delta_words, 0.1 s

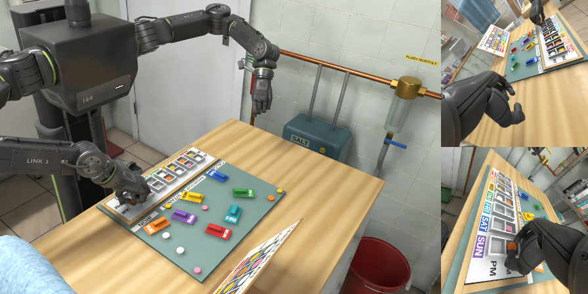R -193 670 699, -1 100 0, 92 1 40, 7, tips 15 25 91, 15 51 91, 6 37 57, -8 34 51, -18 34 46. L 143 567 1023, 0 100 0, 12 0 99, 10, tips 15 -24 91, 15 -55 92, 5 -36 62, -8 -34 55, -18 -33 50. Base. Camera 699, 3 57 82, 100 -5 0

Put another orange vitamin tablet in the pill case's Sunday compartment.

R right 0 ccw 1 open 1t500499500i500501500m500500501r500500500l500500501 L right 0t500501500i500501500m500500500r500500500l500500500 B500500500
